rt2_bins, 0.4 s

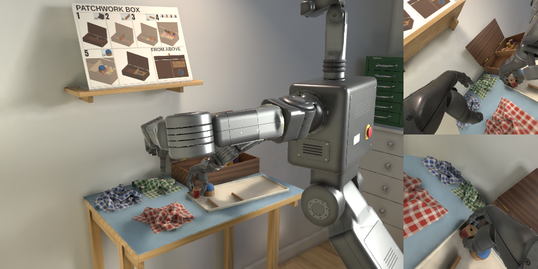R 458 109 37, 14 0 -99, 99 0 14, 32, tips 15 24 124, 23 71 125, 7 70 126, -10 40 66, -22 39 59. L 462 280 201, 25 -23 -94, -69 64 -34, 73, tips 15 -2 125, 24 -90 126, 6 -91 125, -10 -40 66, -21 -39 60. Base. Camera -393 1082 604, 62 -74 -26, -77 -64 -2

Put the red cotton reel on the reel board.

0 128 128 128 128 128 128 209 128 132 128 128 123 128 128 122 128 128 128 128 128 128 128 128 128 128 128 128 128 60 128 128 128 128 128 128 128 128 128 128 128 128 128 128 128 128 128 128
